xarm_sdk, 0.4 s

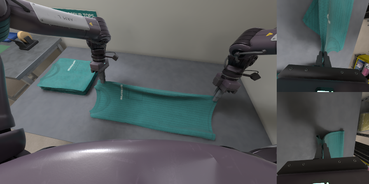R 376 -402 111, -36 7 -93, -91 18 37, 4. L 494 205 112, -36 6 -93, -91 18 37, 4. Base. Head 0 57. Camera 125 -2 566, 54 0 -84, 0 -100 0
right.set_servo_cartesian([375.9, -401.9, 111.2, 158.5, -0.2, -100.9])
right.set_gripper_position(33)
left.set_servo_cartesian([493.7, 205.2, 112.2, 158.6, -0.6, -100.9])
left.set_gripper_position(31)
base.move(0.0, 0.0, 0.0)
head.move(-0.1, 57.2)

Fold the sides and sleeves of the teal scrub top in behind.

right.set_servo_cartesian([403.8, -406.9, 79.2, 159.5, -0.5, -100.9])
right.set_gripper_position(0)
left.set_servo_cartesian([522.0, 200.3, 79.7, 159.5, -0.4, -100.9])
left.set_gripper_position(0)
base.move(-0.1, 0.2, 0.0)
